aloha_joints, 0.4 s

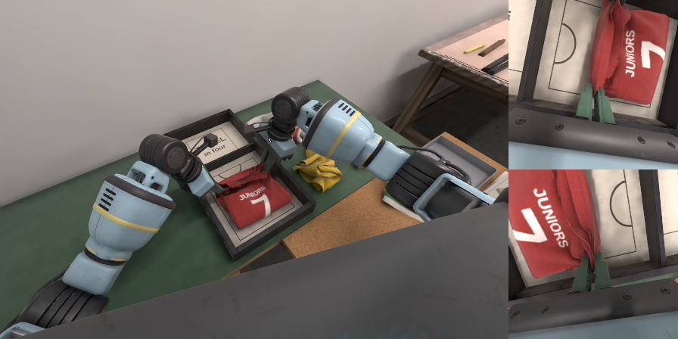R joints 66 27 -52 77 65 -89 -71, 539 -163 863, -2 26 -96, 95 30 6, 7. L joints 51 4 -38 87 39 -90 -28, 497 -12 865, 11 -41 -91, -95 -30 2, 6. Torso joints 483. Base. Head -15 52. Camera 130 -19 1398, 59 -16 -79, -26 -97 0
[0.887, 0.075, -0.671, 1.515, 0.688, -1.576, -0.488, 0.05, 1.159, 0.468, -0.910, 1.351, 1.143, -1.549, -1.236, 0.07, 0.483, 0.000, 0.000, 0.000, -0.262, 0.909]

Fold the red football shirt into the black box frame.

[0.939, 0.053, -0.651, 1.320, 0.739, -1.519, -0.590, 0.07, 1.238, 0.327, -0.950, 1.040, 1.136, -1.553, -1.355, 0.04, 0.483, 0.000, 0.000, 0.000, -0.263, 0.909]
